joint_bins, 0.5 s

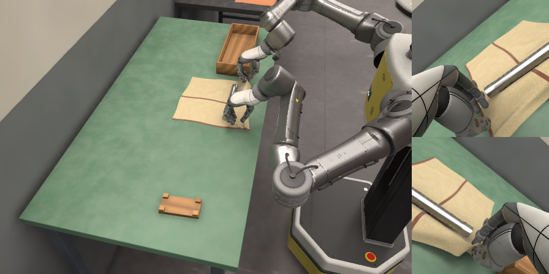R joints 85 53 -66 111 -118 85 -103, 591 -83 49, 1 0 -100, 100 0 1, 0, tips 18 47 132, 25 62 135, 6 61 134, -11 58 131. L joints 60 55 -52 136 46 -99 81, 581 153 41, 3 0 -100, -100 0 -3, 14, tips 16 -36 134, 25 -66 135, 7 -66 135, -12 -66 131. Torso joints 592. Base. Camera 455 1094 894, 18 -68 -71, -97 -25 0

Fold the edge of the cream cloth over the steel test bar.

128 128 128 128 128 128 128 1 128 128 128 128 128 128 128 128 128 128 128 128 121 127 123 131 115 130 131 70 127 134 128 128 122 128 128 121 128 128 122 128 128 128 128 128
